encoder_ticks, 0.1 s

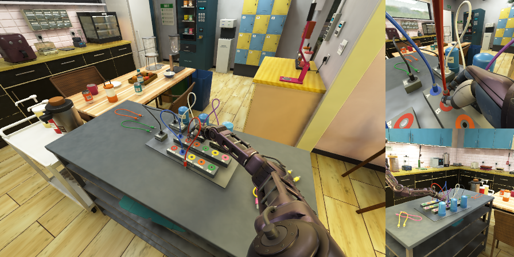R joints 29 50 -20 69 62 -31 45, 617 -403 75, 50 50 -71, 76 -64 8, 3, tips 12 29 105, 13 50 106, 6 38 53, -8 36 46, -19 35 43. Torso joints 721. Base. Head -37 38. Camera 120 -55 595, 63 -47 -62, -60 -80 0
2374,2620,1817,2830,2749,1691,2562,3,12,29,105,13,50,106,6,38,53,-8,36,46,-19,35,43,721,0,0,2048,1629,2480

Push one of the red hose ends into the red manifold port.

2369,2616,1817,2827,2748,1700,2558,0,14,43,100,15,36,101,6,38,53,-9,37,47,-19,35,43,721,0,0,2048,1628,2480
